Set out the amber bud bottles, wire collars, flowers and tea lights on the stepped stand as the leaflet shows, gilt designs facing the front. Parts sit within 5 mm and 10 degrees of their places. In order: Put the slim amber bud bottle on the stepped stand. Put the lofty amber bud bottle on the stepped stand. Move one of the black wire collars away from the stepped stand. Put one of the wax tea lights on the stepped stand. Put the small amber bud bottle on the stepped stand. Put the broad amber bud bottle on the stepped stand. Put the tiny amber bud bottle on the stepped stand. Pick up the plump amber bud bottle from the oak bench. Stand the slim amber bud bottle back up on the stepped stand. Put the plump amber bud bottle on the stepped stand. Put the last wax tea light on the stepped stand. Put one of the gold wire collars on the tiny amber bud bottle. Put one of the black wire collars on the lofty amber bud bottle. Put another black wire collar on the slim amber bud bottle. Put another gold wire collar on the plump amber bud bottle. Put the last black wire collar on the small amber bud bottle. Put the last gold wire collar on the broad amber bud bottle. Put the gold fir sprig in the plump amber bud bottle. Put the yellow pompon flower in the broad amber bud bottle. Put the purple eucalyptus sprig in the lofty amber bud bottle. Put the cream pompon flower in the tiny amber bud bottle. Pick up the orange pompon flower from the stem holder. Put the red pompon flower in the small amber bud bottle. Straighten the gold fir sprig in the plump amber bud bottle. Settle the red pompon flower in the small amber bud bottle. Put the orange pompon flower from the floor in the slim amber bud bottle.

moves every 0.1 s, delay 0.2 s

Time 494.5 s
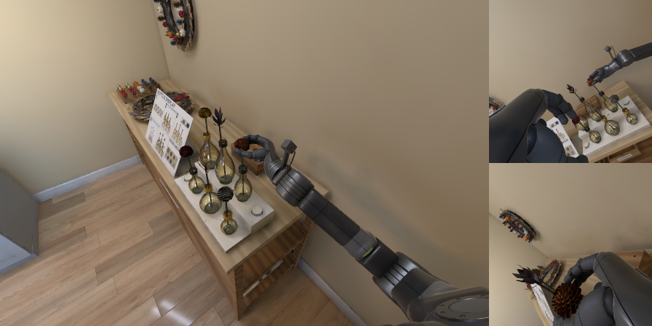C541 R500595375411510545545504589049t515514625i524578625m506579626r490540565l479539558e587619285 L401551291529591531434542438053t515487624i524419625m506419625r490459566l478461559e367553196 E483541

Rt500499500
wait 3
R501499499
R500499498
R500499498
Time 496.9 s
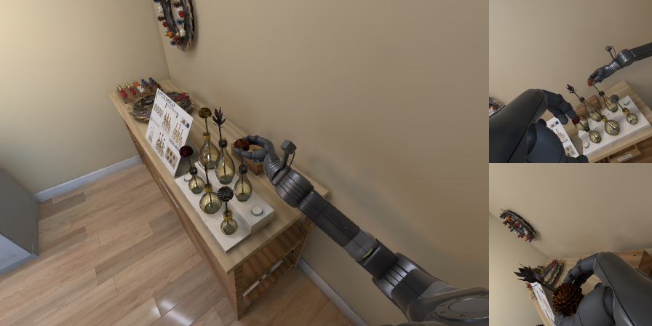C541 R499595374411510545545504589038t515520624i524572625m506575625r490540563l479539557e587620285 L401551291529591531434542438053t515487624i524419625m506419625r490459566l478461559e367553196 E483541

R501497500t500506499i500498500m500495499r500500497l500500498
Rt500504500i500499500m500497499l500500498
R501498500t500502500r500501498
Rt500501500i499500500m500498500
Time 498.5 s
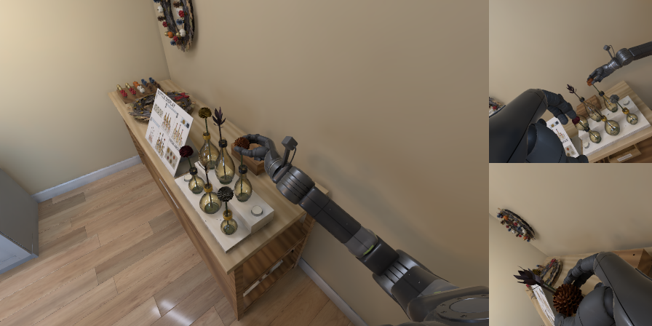C541 R500594375411510544545507589040t515519624i523573625m506574626r490541564l479539558e587618287 L401551291529591531434542438053t515487624i524419625m506419625r490459566l478461559e367553196 E483541

R501501501t500501500
R501502500r500500501l500500501
R501502500m500499500
hold
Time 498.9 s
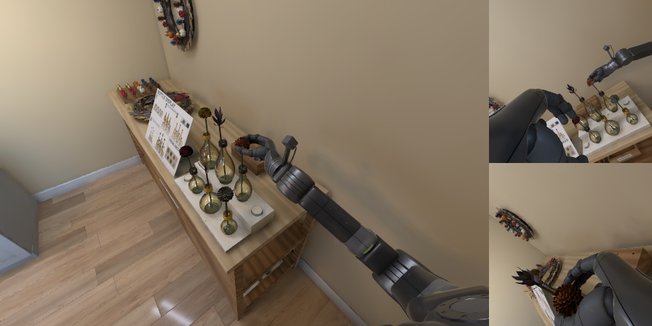C541 R500594375411510544545508589039t515519624i523572625m506573625r490541563l479539557e587618287 L401551291529591531434542438053t515487624i524419625m506419625r490459566l478461559e367553196 E483541

R501500500t500501500
hold
hold
hold
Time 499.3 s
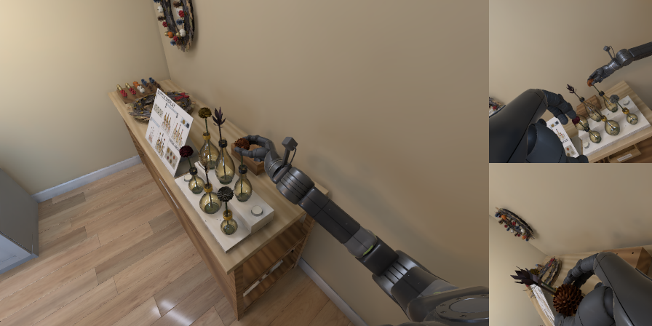C541 R500595375411510544545508589039t515519624i523572625m506574625r490541564l478539558e587619286 L401551291529591531434542438053t515487624i524419625m506419625r490459566l478461559e367553196 E483541

R501498500
R501497500
R501496500r500500501
R501497500
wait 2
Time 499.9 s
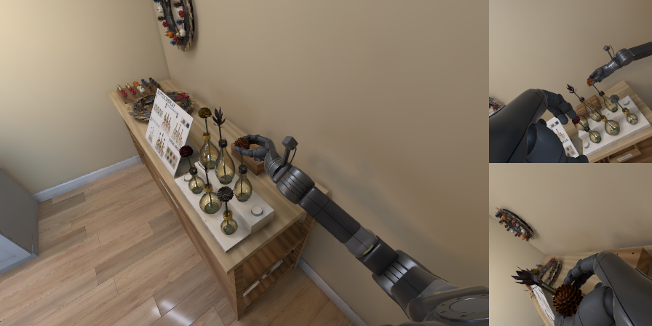C541 R500594375411510544545508589039t515519624i523572625m506574625r490541564l478539558e587619286 L401551291529591531434542438053t515487624i524419625m506419625r490459566l478461559e367553196 E483541

hold
R501499500499500499500
hold
R501499500499501499500
hold
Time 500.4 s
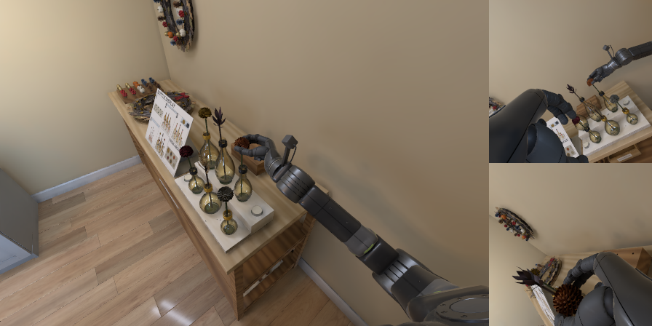C541 R500594375411511544545508589039t515519624i523572625m506574625r490541565l478539558e587618287 L401551291529591531434542438053t515487624i524419625m506419625r490459566l478461559e367553196 E483541

R501499500500502499500e499499501
hold
hold
R501501501
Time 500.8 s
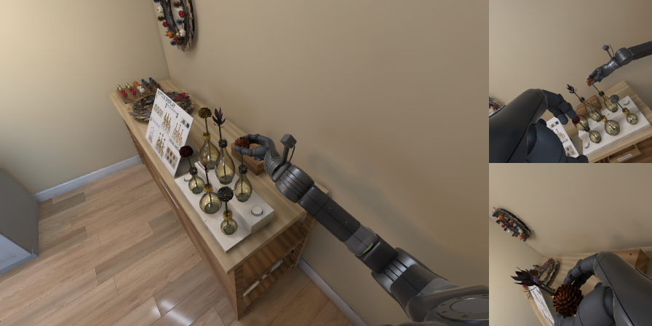C541 R500594375412512546547508588039t515519624i523572625m506574625r490541565l478539558e587618287 L401551291529591531434542438053t515487624i524419625m506419625r490459566l478461559e367554196 E483541

hold
R501502500
hold
R501501500
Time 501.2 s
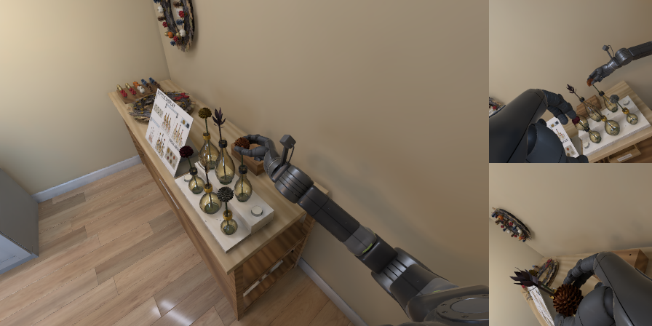C541 R500594375412512546547508588039t515519624i523572625m506574625r490541565l478539558e587618287 L401551291529591531434542438053t515487624i524419625m506419625r490459566l478461559e367553196 E483541

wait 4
R502500500m500499500
Rt500501500
Rt500499500i500501500m500501500
Rt500498500i500502500m500502500
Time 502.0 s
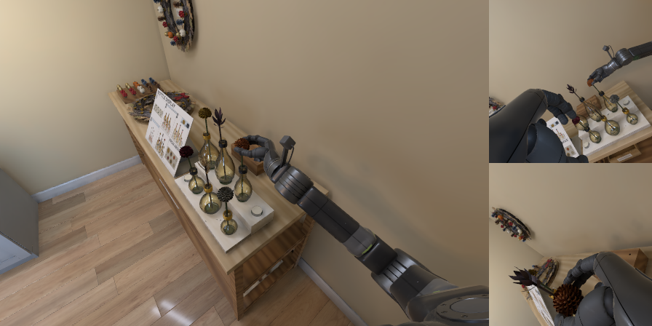C541 R500595375412512546547508588039t515519624i523572625m506574625r490541565l478539558e587618287 L401551291529591531434542438053t515487624i524419625m506419625r490459566l478461559e367553196 E483541

Rt500497500i500503500m500503500
Rt500497500i500503500m500503500
Rt500494500i500506500m500506500
Rt500492500i500510500m500509500l500500501
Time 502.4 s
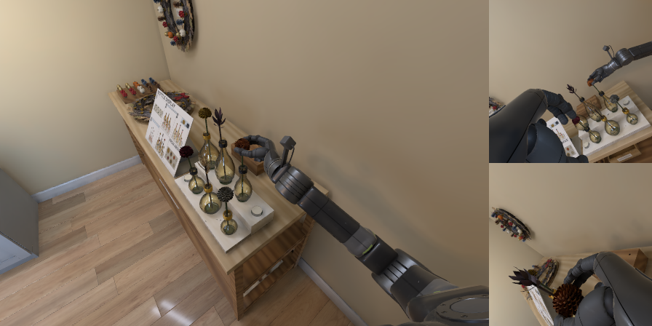C541 R500595375412512546547508588044t515516624i523575625m506576626r490541565l478539558e587618287 L401551291529591531434542438053t515487624i524419625m506419625r490459566l478461559e367553196 E483541

Rr500500501
hold
hold
hold
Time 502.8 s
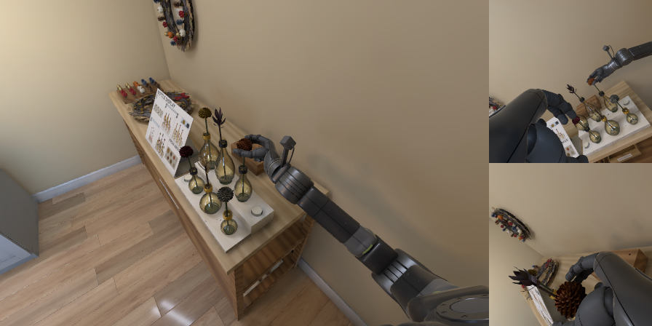C541 R500595375412512546547508588060t514509624i524584625m506585626r490541566l478539559e587618287 L401551291529591531434542438053t515487624i524419625m506419625r490459566l478461559e367553196 E483541

hold
hold
hold
hold
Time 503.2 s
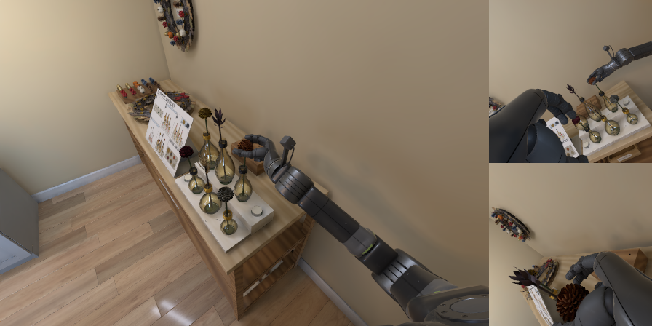C541 R500595375412512546547508588062t514508624i524585625m506585626r490541566l478539559e587618287 L401551291529591531434542438053t515487624i524419625m506419625r490459566l478461559e367553196 E483541

R503499496
R506499492
R510499490
R513498491
R515498492
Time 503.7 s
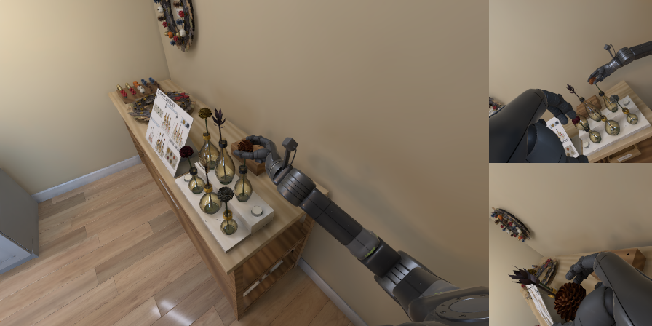C541 R501595373412512546547508588062t514508624i524585625m506585626r490541566l478539559e588619286 L401551291529591531434542438053t515487624i524419625m506419625r490459566l478461559e367553196 E483541

R514498492
R514498492
R512498493
R508499496
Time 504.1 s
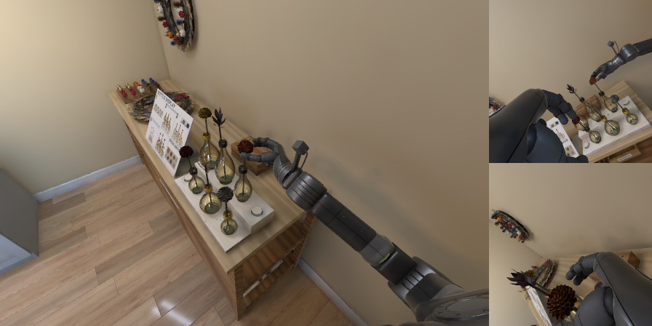C541 R506594370412512546547508588062t514508624i524585625m506585626r490541566l478539559e593618282 L401551291529591531434542438053t515487624i524419625m506419625r490459566l478461559e367553196 E483541

hold
hold
Rt501503500i500497500m500497500
Rt501509500i500491500m500491500
Rt500512500i500488500m500488500
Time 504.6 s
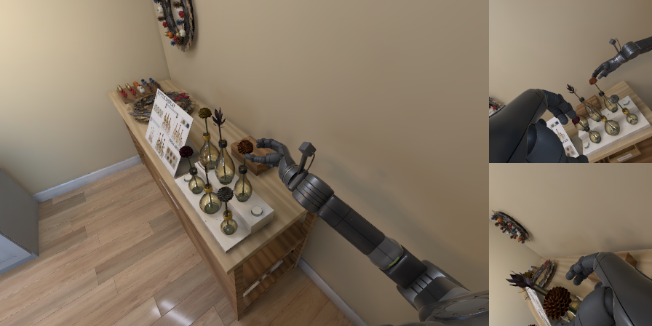C541 R509594368412512546547508588062t514508624i524585625m506585626r490541566l478539559e597617280 L401551291529591531434542438053t515487624i524419625m506419625r490459566l478461559e367553196 E483541

Rt500512500i500488500m500488500
Rt500510500i500488500m500487500
Rt500510500i500493500m500494500
Rt500503500i500495500m500494500
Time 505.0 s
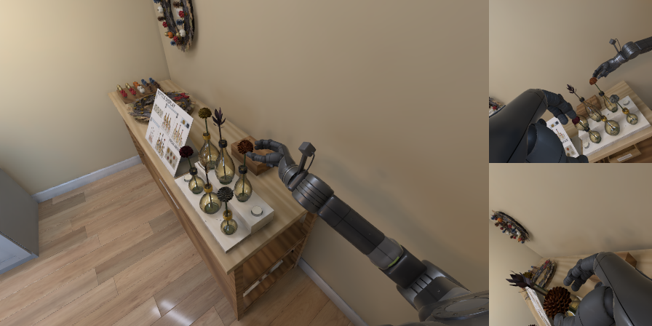C541 R509594368412512546547508588037t515520625i524572625m506572626r490541566l478539559e596617280 L401551291529591531434542438053t515487624i524419625m506419625r490459566l478461559e367553196 E483541

Rt500504500i500497500
Rt500503499m500497499
Rt501515496i499493498m500492497r500500498l501500499
Rt500503499i500499499m500498499r500499500l501500500
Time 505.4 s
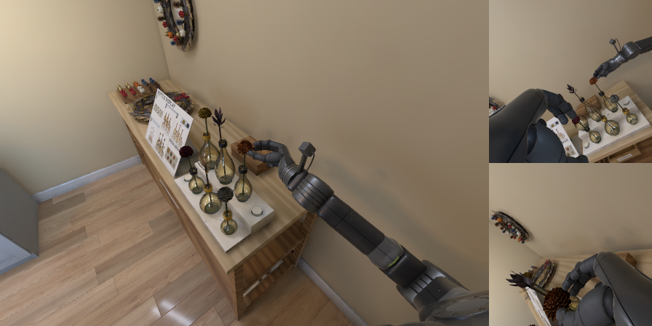C541 R509594368412512546547508588023t515527625i524565625m506565626r490541566l478539559e596617280 L401551291529591531434542438053t515487624i524419625m506419625r490459566l478461559e367553196 E483541

R499500502t501510498i499495499m500495499r500500498l501500499
R497500503t499494502i501503501m500504501r500500501l500500501e497500505
R496499503e497500506
R496499503m500504501e496500505
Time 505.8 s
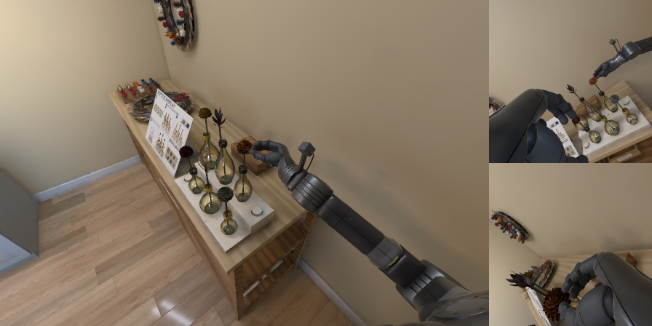C541 R508594369412512546547508588009t516536623i523561624m506560624r490540565l479539559e596617280 L401551291529591531434542438053t515487624i524419625m506419625r490459566l478461559e367553196 E483541

R496499502
R497500502
R498500502
R498500503
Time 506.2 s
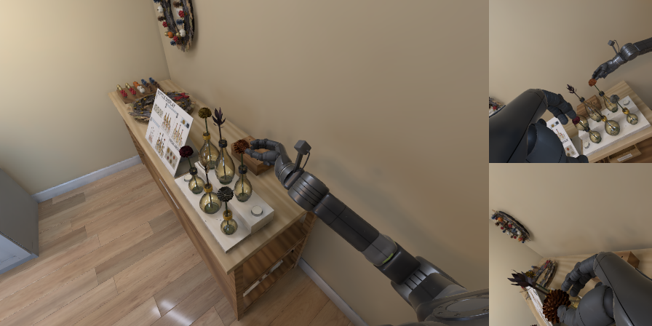C541 R506594369412512546547508588019t515530624i524564625m506564625r490541566l479539560e595617282 L401551291529591531434542438053t515487624i524419625m506419625r490459566l478461559e367553196 E483541

R497500503
R497499503
R497499502
R498499502
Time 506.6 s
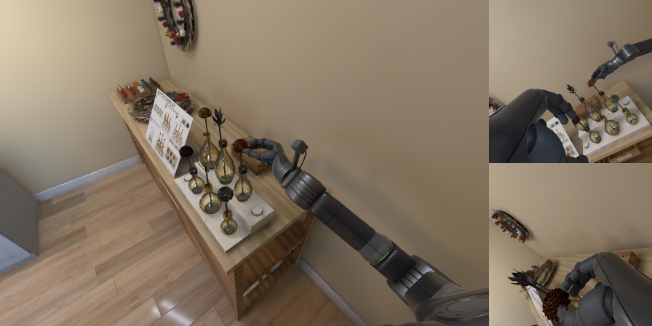C541 R505594370412512546547508588019t515530624i524564625m506564625r490541566l479539560e593617283 L401551291529591531434542438053t515487624i524419625m506419625r490459566l478461559e367553196 E483541

R499500501
R500500501
hold
hold
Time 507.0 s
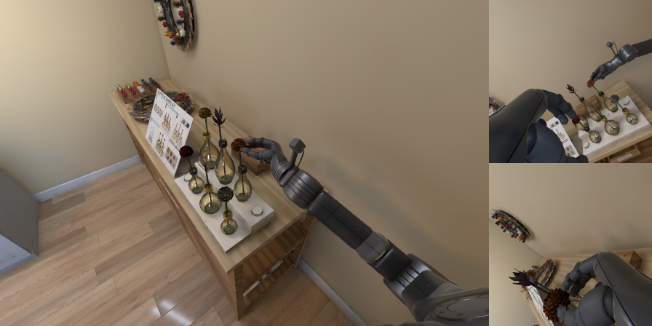C541 R504594371412512546547508588019t515530624i524564625m506564625r490541566l479539560e592618284 L401551291529591531434542438053t515487624i524419625m506419625r490459566l478461559e367553196 E483541

hold
R502499500
R503499499
R504500499
R504500499
R504499499
R505499498
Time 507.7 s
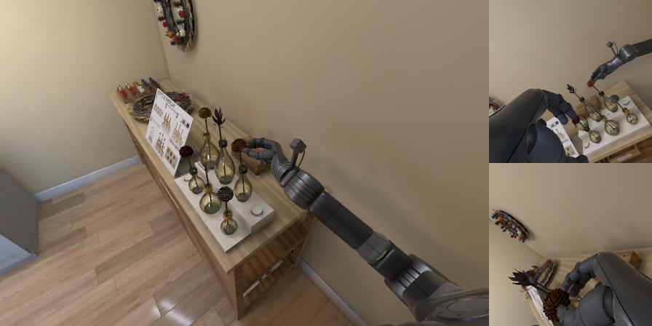C541 R505594371412512546547508588019t515530624i524564625m506564625r490541566l479539560e592618283 L401551291529591531434542438053t515487624i524419625m506419625r490459566l478461559e367553196 E483541

R506499497
R506499497
hold
R502500500
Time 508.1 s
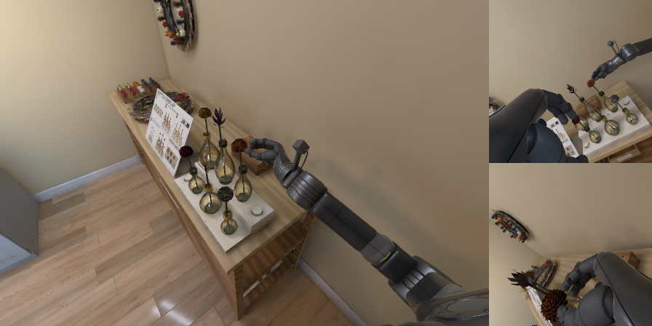C541 R506594370412512546547508588019t515530624i524564625m506564625r490541566l479539560e594617282 L401551291529591531434542438053t515487624i524419625m506419625r490459566l478461559e367553196 E483541

hold
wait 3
R501501501
hold
R501500500
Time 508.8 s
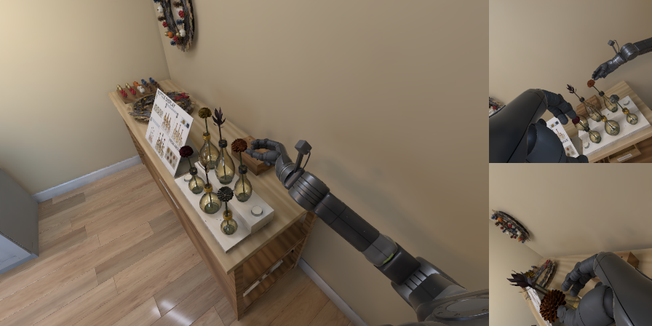C541 R507594369412512546547508588019t515530624i524564625m506564625r490541566l479539560e595617282 L401551291529591531434542438053t515487624i524419625m506419625r490459566l478461559e367553196 E483541

hold
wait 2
R501487501499500498500t500494500i500506500m500506500
R500475501498499496500t500488500i500512500m500511500e506482521
R498474502497497490500t500484500i500516500m500516500e509473529
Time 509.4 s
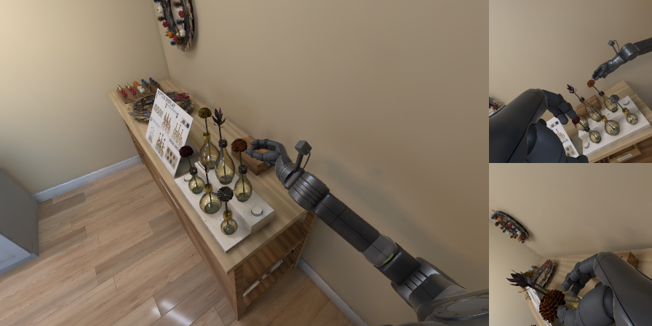C541 R507594369412512546547508588019t515530624i524564625m506564625r490541566l479539560e595617282 L401551291529591531434542438053t515487624i524419625m506419625r490459566l478461559e367553196 E483541

R497484503496496485500t500483500i500517500m500517500e509469531
R496490503495495482500
R496492503495495481500m500506500
R496493503495495481500
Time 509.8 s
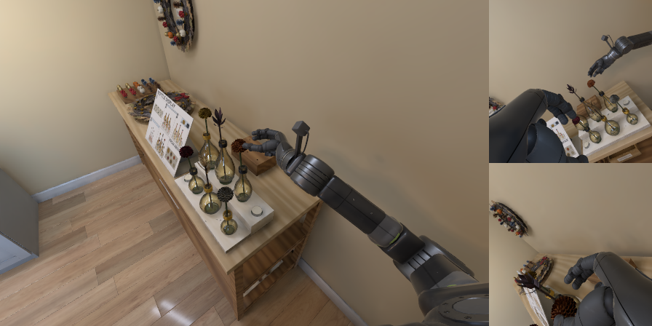C541 R506586370413525543545506589050t515514624i524580625m506580625r490541566l479539560e597608292 L401551291529591531434542438053t515487624i524419625m506419625r490459566l478461559e367553196 E483541

R496493503495495481500
R495494503495495481500
R494494503495495481500
R494494503495495480500
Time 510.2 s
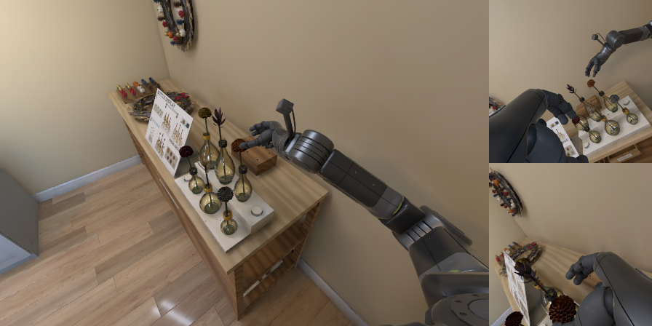C541 R505585371421550535540501592063t515508624i524586625m506586625r490541566l479539560e597597303 L401551291529591531434542438053t515487624i524419625m506419625r490459566l478461559e367553196 E483541

R494493503495495480500
R494494503495495481500
R495494503494495481500
R495494503494495481500
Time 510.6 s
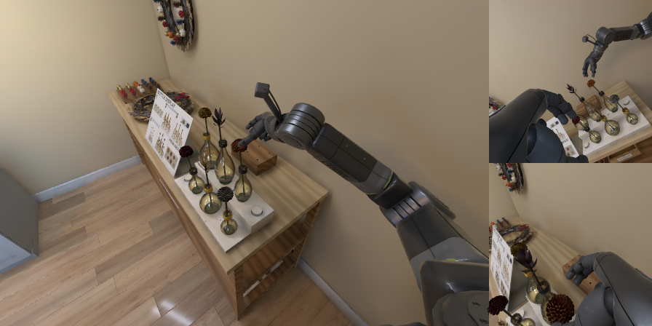C541 R502583372435572525533497594063t515508624i524586625m506586625r490541566l479539560e590589312 L401551291529591531434542438053t515487624i524419625m506419625r490459566l478461559e367553196 E483541

R494494503495495481500
R494495502495495481500
R494495502495495481500
R494495503495495481500
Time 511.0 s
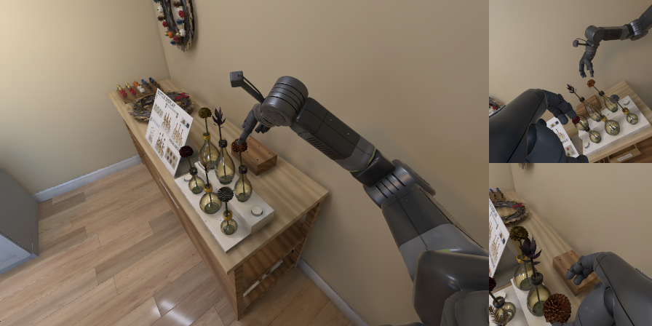C541 R501582373456588515526497597063t515508624i524586625m506586625r490541566l479539560e581581320 L401551291529591531434542438053t515487624i524419625m506419625r490459566l478461559e367553196 E483541

R494495503495495481500e476476512
R494495502496496482500e476476510
R494497502496496483500
R496503501497497487500
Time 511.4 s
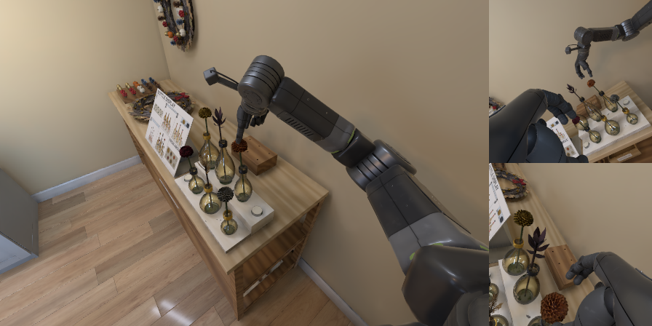C541 R499581374480598506518498598063t515508624i524586625m506586625r490541566l479539560e571572325 L401551291529591531434542438053t515487624i524419625m506419625r490459566l478461559e367553196 E483541

R499508501498498492500
R501506500499499496500
hold
hold
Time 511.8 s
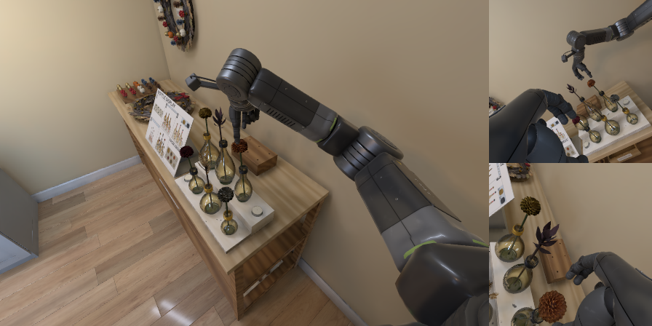C541 R497582374499600501513499599063t515508624i524586625m506586625r490541566l479539560e564567328 L401551291529591531434542438053t515487624i524419625m506419625r490459566l478461559e367553196 E483541

R501499499
hold
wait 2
R502499498
hold
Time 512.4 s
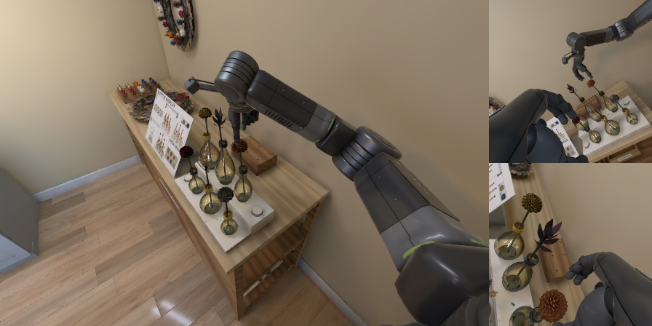C541 R497583374501600500513500599063t515508624i524586625m506586625r490541566l479539560e563567328 L401551291529591531434542438053t515487624i524419625m506419625r490459566l478461559e367553196 E483541

hold
hold
R501504499
R501508499
R502511499
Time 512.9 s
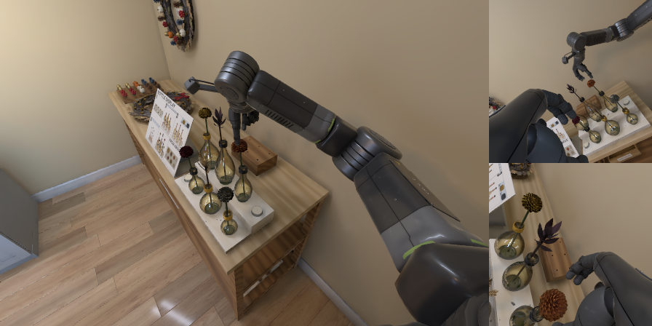C541 R497583374500600500513500599063t515508624i524586625m506586625r490541566l479539560e563567328 L401551291529591531434542438053t515487624i524419625m506419625r490459566l478461559e367553196 E483541

R502510500
R502511499
R502511499
R502511499
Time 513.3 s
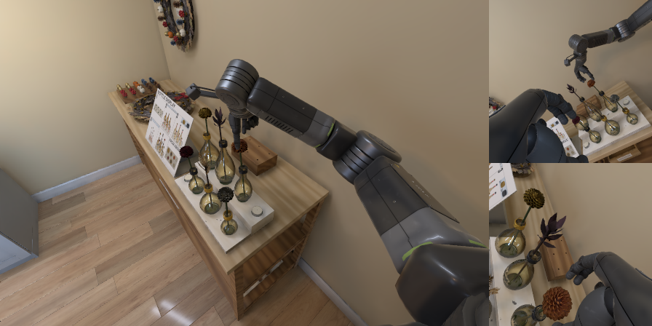C541 R497587374500600500513500599063t515508624i524586625m506586625r490541566l479539560e564569327 L401551291529591531434542438053t515487624i524419625m506419625r490459566l478461559e367553196 E483541

R502511499
R502511499
R502510499
hold
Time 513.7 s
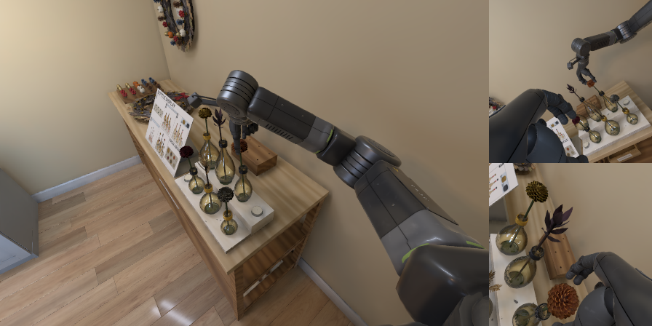C541 R497592374500600500513500599063t515508624i524586625m506586625r490541566l479539560e565572327 L401551291529591531434542438053t515487624i524419625m506419625r490459566l478461559e367553196 E483541

hold
R501499500
Rt500507500i500493500m500495500
Rt500511500i500489500m500489500
Rt501510499i499495500m500496499r500500499l500500499
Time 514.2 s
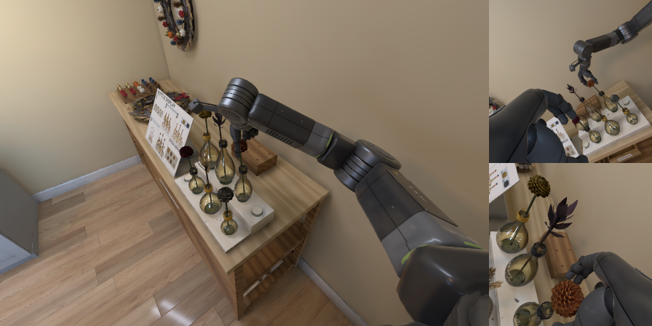C541 R498595374501600500513500599063t515508624i524586625m506586625r490541566l479539560e566573326 L401551291529591531434542438053t515487624i524419625m506419625r490459566l478461559e367553196 E483541

Rt500501500i500499500m500499500r499500500l500499500
Ri500500501m500497500
Rt501509499i500493500m500494500
Rt502525495i499486498m500487497r500500497l501501498
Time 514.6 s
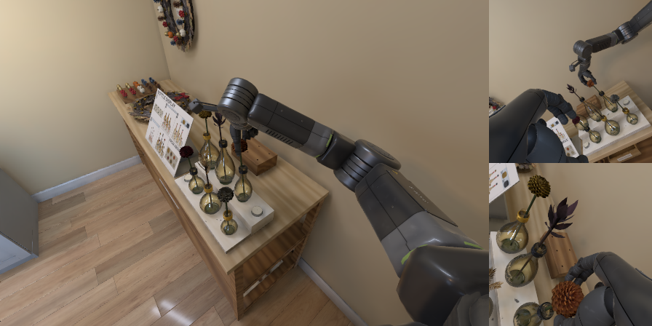C541 R498595374501600500513500599047t515517624i524579625m506580625r490541565l479539559e566573326 L401551291529591531434542438053t515487624i524419625m506419625r490459566l478461559e367553196 E483541

Rt504539488i498480495m500483494
Rt503533490i498482496m500486495l501501497
Rt503528493m499487497r500500497l501500497
Rt502520495i499487498m499491498
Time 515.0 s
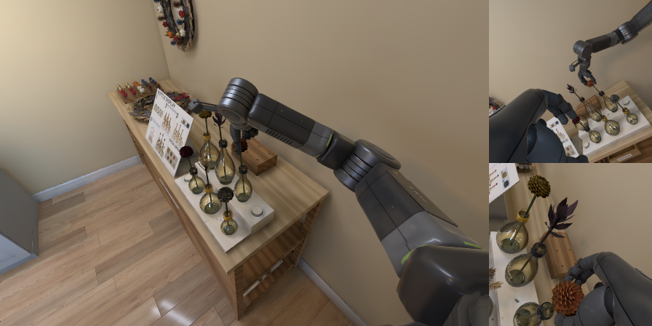C541 R498595374500600500513500599040t515520624i524576625m506574624r490540564l479539558e566573326 L401551291529591531434542438053t515487624i524419625m506419625r490459566l478461559e367553196 E483541

Rt501513498i499491499m500495500r500500497l500500498
Rt501508499i500495500m500498500r500501497l500500498
Rt500503500i500498500m500500501l500500498
R502496499t500501500m500501500r500501497l500501498
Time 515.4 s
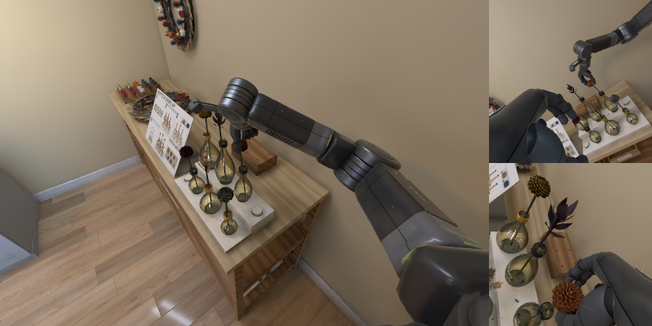C541 R498595374500600500513500599035t515523624i524573625m506571624r490540561l479539555e566573326 L401551291529591531434542438053t515487624i524419625m506419625r490459566l478461559e367553196 E483541

R502494499t500499500i500499500m500501500r500501499
R501494499t500499500m500502500r500501501l500501500
R501497499t501502500i500497500m500499500r500500502l500500502
Rt501502500r500499503l501499503
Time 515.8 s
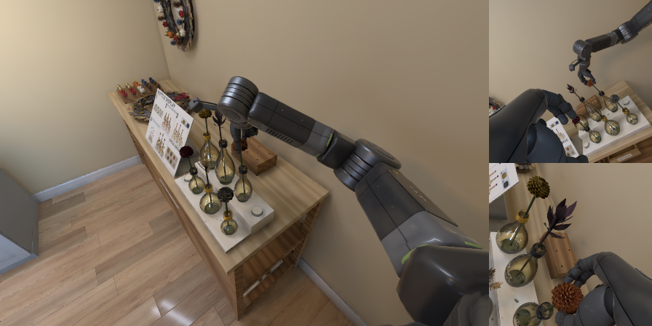C541 R498594374500600500513500599036t515522624i524574625m506572625r490541558l478540553e565573326 L401551291529591531434542438053t515487624i524419625m506419625r490459566l478461559e367553196 E483541

Rr500499503l501499503
Rt500501500r500499503
Ri499498500l500500502
R503499500500500501500r500500502l500500502
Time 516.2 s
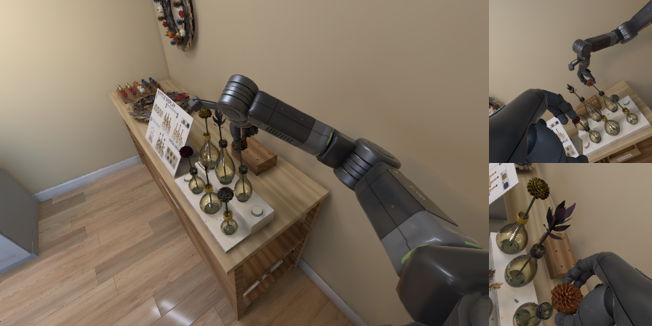C541 R498593374500600500513500599036t515521625i524573626m506572625r490541561l479540555e565573326 L401551291529591531434542438053t515487624i524419625m506419625r490459566l478461559e367553196 E483541

R504500500501500502500
R505500499501500503500i500499499
R505500499501500503500r500500501l500500501
R505499500501500503500
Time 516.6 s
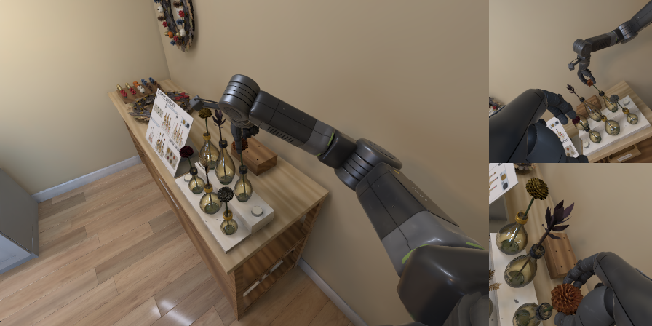C541 R498593374499600501513500599037t515520625i524573626m506572625r490541564l479539558e566573326 L401551291529591531434542438053t515487624i524419625m506419625r490459566l478461559e367553196 E483541

R504499500
R504500500500500502500
hold
R502499499500500501500
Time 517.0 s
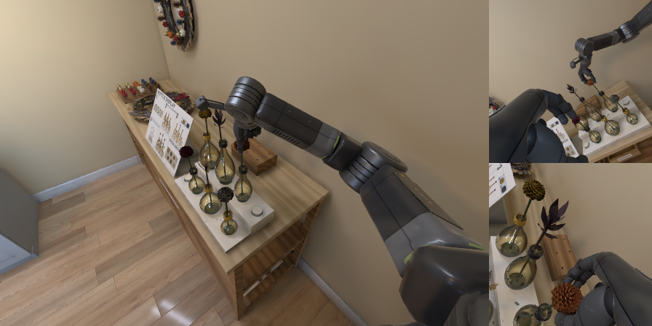C541 R499594374496600502513499599037t515520625i524573625m506572625r490541564l479539558e569574325 L401551291529591531434542438053t515487624i524419625m506419625r490459566l478461559e367553196 E483541

hold
hold
hold
R502500499
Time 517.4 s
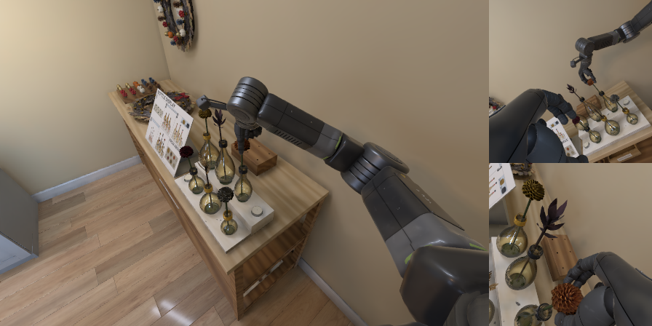C541 R500594374494600502513499599037t515520625i524573625m506572625r490541564l479539558e570575325 L401551291529591531434542438053t515487624i524419625m506419625r490459566l478461559e367553196 E483541

hold
R503499498
R504499498
R504499497
hold
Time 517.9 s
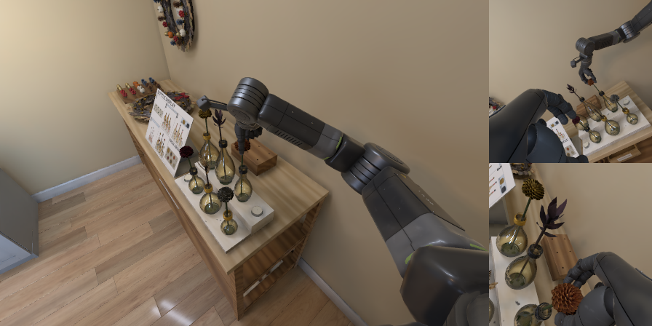C541 R500594374494600502513499599037t515520625i524573625m506572625r490541564l479539558e570575325 L401551291529591531434542438053t515487624i524419625m506419625r490459566l478461559e367553196 E483541

R503499498
hold
hold
R502499499
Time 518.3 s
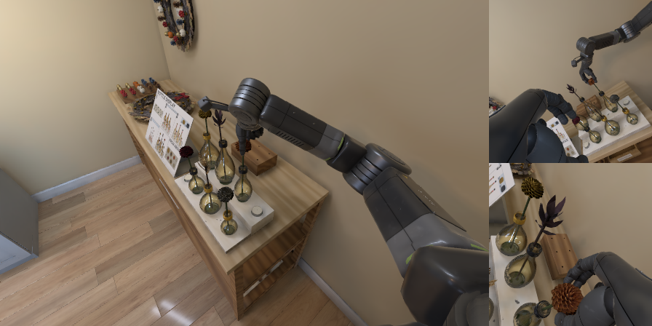C541 R501594373494600502513499599037t515520625i524573625m506572625r490541564l479539558e571575325 L401551291529591531434542438053t515487624i524419625m506419625r490459566l478461559e367553196 E483541

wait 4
R502499499
R503499499
R503500499
R503501499
R501502499
R499501501499500499500
